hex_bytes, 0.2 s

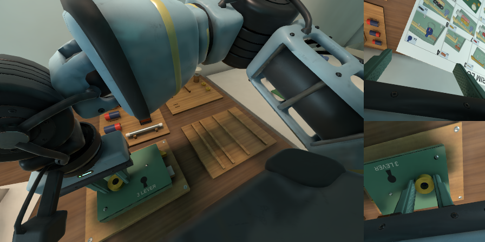R -141 277 79, 1 100 -1, -89 0 -45, 31. L -376 21 -3, -19 91 37, -89 0 -45, 110. Base. Head -27 48. Camera 338, 0 74 67, 100 0 0

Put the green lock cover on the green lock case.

801802830800800800FFF800800800800800800000800800800800800
